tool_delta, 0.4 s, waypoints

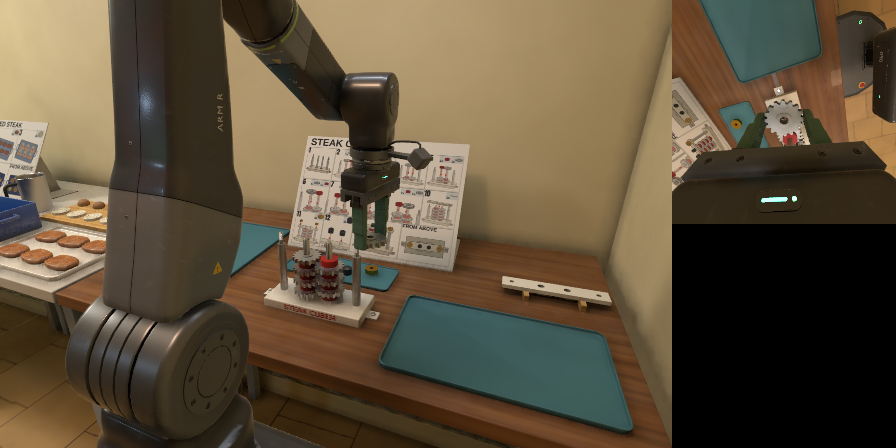R 56 271 628, 1 100 -1, -59 0 -81, 54. Base. Camera 443, 0 37 93, 100 1 0

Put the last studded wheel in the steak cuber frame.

R421506498500499477489 B500500500
